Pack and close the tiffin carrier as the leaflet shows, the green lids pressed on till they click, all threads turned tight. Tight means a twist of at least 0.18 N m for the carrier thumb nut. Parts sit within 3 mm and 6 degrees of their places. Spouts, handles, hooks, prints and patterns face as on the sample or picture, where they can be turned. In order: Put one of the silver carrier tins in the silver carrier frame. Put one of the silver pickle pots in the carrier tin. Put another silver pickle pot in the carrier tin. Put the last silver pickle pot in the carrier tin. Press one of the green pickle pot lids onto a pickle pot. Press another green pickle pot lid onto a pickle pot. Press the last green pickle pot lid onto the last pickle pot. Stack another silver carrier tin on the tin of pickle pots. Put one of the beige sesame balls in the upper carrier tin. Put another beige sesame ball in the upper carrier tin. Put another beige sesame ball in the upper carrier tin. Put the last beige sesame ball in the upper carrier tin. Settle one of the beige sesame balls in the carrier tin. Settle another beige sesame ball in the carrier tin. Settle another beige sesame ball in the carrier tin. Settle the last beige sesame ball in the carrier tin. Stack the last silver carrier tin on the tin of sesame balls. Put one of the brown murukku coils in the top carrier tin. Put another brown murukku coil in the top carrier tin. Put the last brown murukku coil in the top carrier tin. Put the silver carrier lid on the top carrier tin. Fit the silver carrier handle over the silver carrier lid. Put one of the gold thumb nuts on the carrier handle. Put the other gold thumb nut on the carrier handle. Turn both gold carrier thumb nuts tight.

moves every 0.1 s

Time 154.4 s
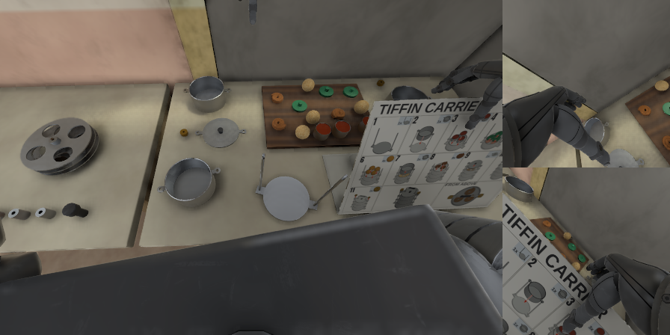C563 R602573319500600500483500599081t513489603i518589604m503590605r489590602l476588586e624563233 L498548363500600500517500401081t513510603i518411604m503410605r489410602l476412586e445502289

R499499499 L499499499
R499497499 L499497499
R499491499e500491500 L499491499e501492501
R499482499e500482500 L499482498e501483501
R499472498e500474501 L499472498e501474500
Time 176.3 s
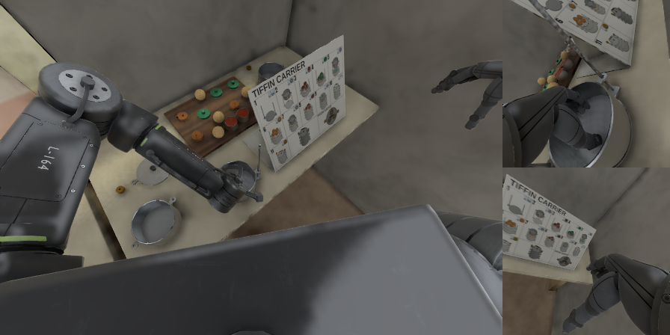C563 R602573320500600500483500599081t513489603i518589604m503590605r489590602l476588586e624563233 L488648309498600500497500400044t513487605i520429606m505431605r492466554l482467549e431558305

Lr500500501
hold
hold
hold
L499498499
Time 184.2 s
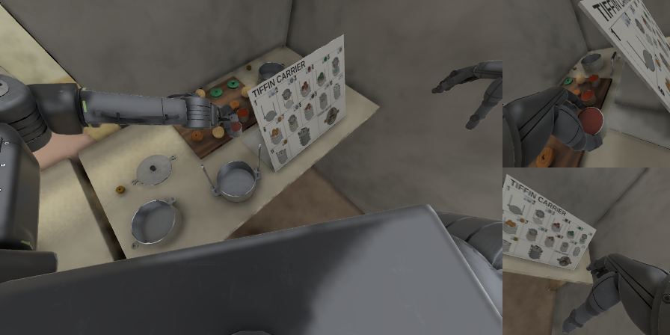C563 R602573319500600500483500599081t513489603i518589604m503590605r489590602l476588586e624563233 L486624348531595499495501400029t513490604i513433605m505462554r492465548l482466544e408554296

L517479425499504500500
L517491423499504500500e493503495
L518501423e497513498
L517512427499503500500e504522501
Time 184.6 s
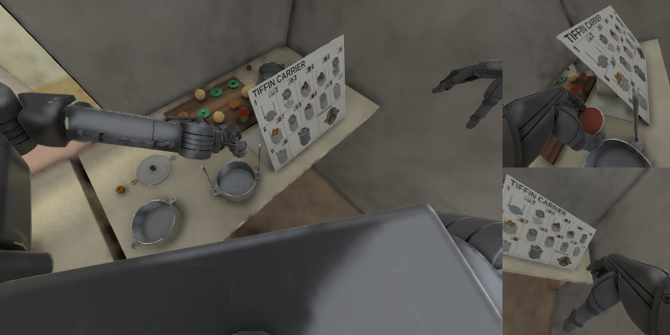C563 R602573320500600500483500599081t513489603i518589604m503590605r489590602l476588586e624563233 L491621325531595498492501400029t513490604i513433605m505462554r492465548l482466544e404554294

L515520435499503499500e507527502
L511523453
L506522471
L503518486500501500500
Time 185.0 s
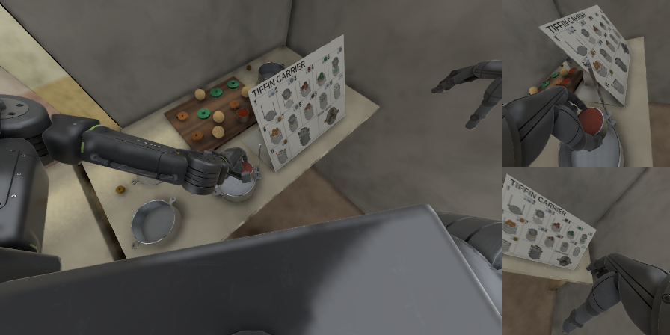C563 R602572320500600500483500599081t513489603i518589604m503590605r489590602l476588586e624563233 L494628311531595497490500401029t513490604i513433605m505462554r492465548l482466544e406562295

L501512493
L500507497
L499504498
hold
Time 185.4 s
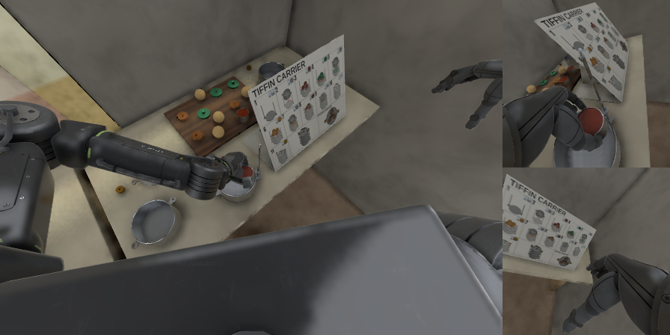C563 R602572320500600500483500599081t513489603i518589604m503590605r489590602l476588586e624563233 L495631310531595497489500401029t513490604i513433605m505462554r492465548l482466544e407564294

hold
hold
hold
L500507498499500500500
L500514498
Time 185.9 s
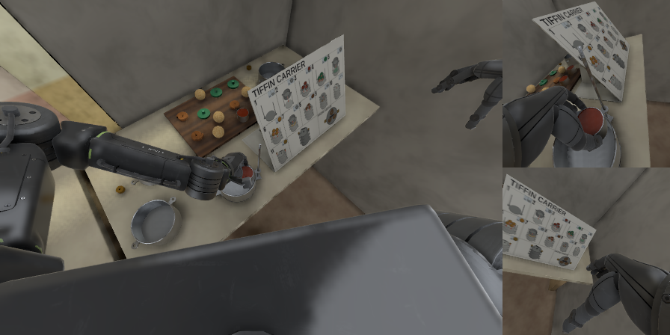C563 R602572320500600500483500599081t513489603i518589604m503590605r489590602l476588586e624563233 L494632310531595496489500401029t513490604i513433605m505462554r492465548l482466544e407565294

L500524498
L500530498e505519498
L500533499e507520498
L499531499
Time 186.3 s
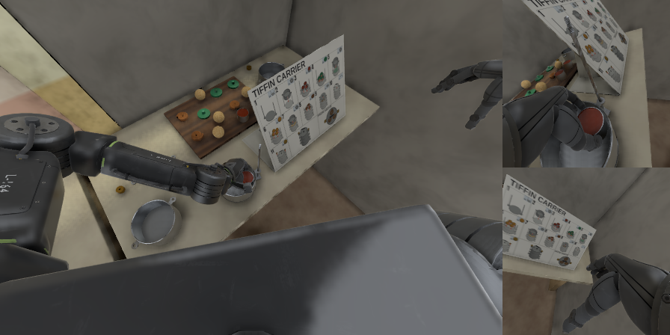C563 R602573320500600500483500599081t513489603i518589604m503590605r489590602l476588586e624563233 L495641310531595496489499401029t513490604i513433605m505462554r492465548l482466544e408570294

L499526498
L499518499
L499511498
hold
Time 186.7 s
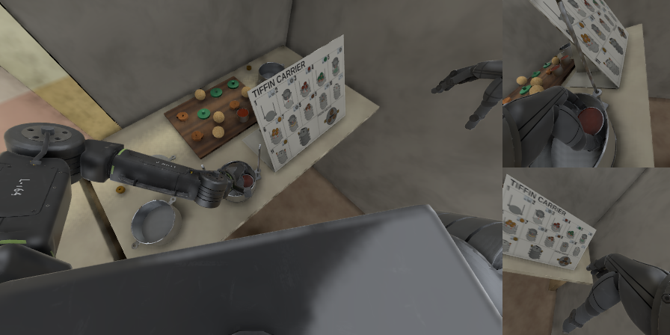C563 R602573320500600500483500599081t513489603i518589604m503590605r489590602l476588586e624563233 L495647310531595496489499401029t513490604i513433605m505462554r492465548l482466544e409575293

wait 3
Lt500496500i500504500
Lt500499500i500501500
Lt500501500i500499500
Lt500502500i500498500
Lt500502500i500498500
Lt500503500i500497500
Lt500502500m500500501r500500501l500500501
Lt500501500m500501504r500502502l500500502
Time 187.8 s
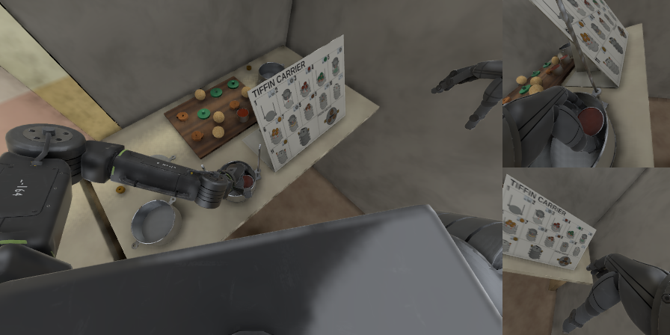C563 R602573320500600500483500599081t513489603i518589604m503590605r489590602l476588586e624563233 L495647310531595496489499401035t513493604i513430605m505462554r492465549l482466544e409575293

L499494499m500500505r500502503l500500503
L499484499t500499500m500500505r500502503
L499468500m500500504r500500502l501502503e496478505
L500451499m500501503r500500502l501501503e495467507
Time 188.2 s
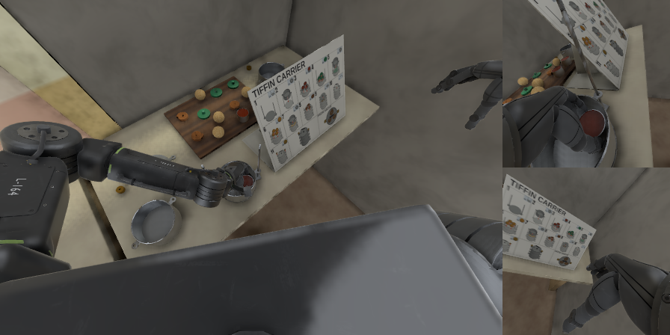C563 R602573320500600500483500599081t513489603i518589604m503590605r489590602l476588586e624563233 L495643310531595496489499401035t513493604i513429605m505463560r492467552l482466548e408573293

L498438502501502501500r500500502e493455507
L496432506501505503500m500500501e492443506
L491442513502511507500r500500502l500500501e491443502
L487463520503516510500e492450500
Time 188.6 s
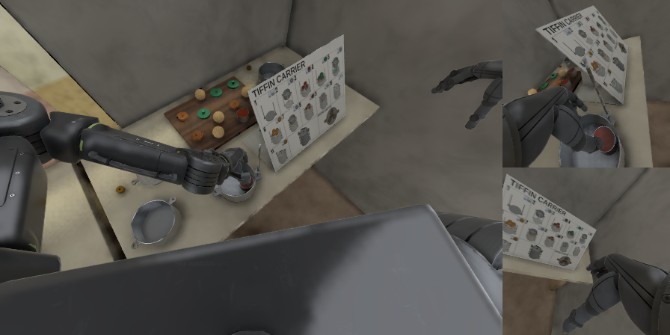C563 R602573320500600500483500599081t513489603i518589604m503590605r489590602l476588586e624563233 L494625312529596496485500401034t513493604i513429605m505463562r492467554l482467550e406558295

L484485525504520512500e495460498
L483502528504522513500
L483510530505523513500
L485513532506523513500
